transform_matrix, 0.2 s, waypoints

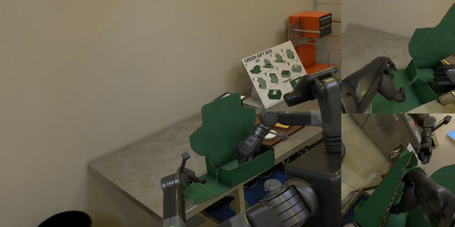R 538 -126 15, 27 1 -96, -1 100 0, 56, tips 11 -2 124, 12 95 125, 6 44 72, -10 41 64, -22 40 59. L 575 99 61, -7 -84 -54, -100 8 1, 35, tips 15 -11 116, 15 -80 112, 6 -43 74, -10 -40 66, -22 -39 59. Base. Camera -532 926 914, 77 -51 -38, -60 -79 -14
right matrix: -0.963 -0.012 0.269 0.538 -0.011 1.000 0.005 -0.126 -0.269 0.002 -0.963 0.015; gripper: 0.056; thumb: 0.011 -0.002 0.124; index: 0.012 0.095 0.125; middle: 0.006 0.044 0.072; ring: -0.010 0.041 0.064; little: -0.022 0.040 0.059
left matrix: -0.034 -0.997 -0.070 0.575 -0.537 0.078 -0.840 0.099 0.843 0.009 -0.538 0.061; gripper: 0.035; thumb: 0.015 -0.011 0.116; index: 0.015 -0.080 0.112; middle: 0.006 -0.043 0.074; ring: -0.010 -0.040 0.066; little: -0.022 -0.039 0.059
base: 0.000 0.000 0.000

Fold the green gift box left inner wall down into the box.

right matrix: -0.967 -0.009 0.256 0.537 -0.007 1.000 0.005 -0.128 -0.256 0.003 -0.967 0.005; gripper: 0.057; thumb: 0.015 -0.002 0.125; index: 0.016 0.095 0.126; ring: -0.010 0.041 0.063
left matrix: -0.043 -0.993 -0.106 0.594 -0.866 0.090 -0.492 0.115 0.498 0.071 -0.864 0.071; gripper: 0.021; thumb: 0.016 -0.026 0.110; index: 0.018 -0.067 0.108; middle: 0.006 -0.044 0.074; little: -0.021 -0.039 0.058
